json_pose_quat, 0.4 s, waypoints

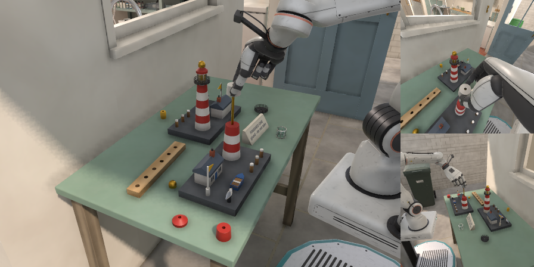R 461 178 276, 36 23 -90, 54 -84 0, 20, tips 22 38 176, 21 95 178, 9 64 89, -14 61 79, -31 59 72. Base. Camera -68 939 666, 57 -64 -51, -76 -65 -2
{"arm": {"position": [0.461, 0.178, 0.276], "rotation": [0.062, -0.936, -0.275, -0.210], "gripper": 0.020, "thumb": [0.022, 0.038, 0.176], "index": [0.021, 0.095, 0.178], "middle": [0.009, 0.064, 0.089], "ring": [-0.014, 0.061, 0.079], "little": [-0.031, 0.059, 0.072]}, "base": [0.000, 0.000, 0.000]}

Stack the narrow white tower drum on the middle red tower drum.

{"arm": {"position": [0.460, 0.177, 0.199], "rotation": [0.065, -0.936, -0.274, -0.211], "gripper": 0.005, "thumb": [0.023, 0.051, 0.173], "index": [0.024, 0.082, 0.175], "ring": [-0.014, 0.062, 0.079], "little": [-0.030, 0.059, 0.073]}}
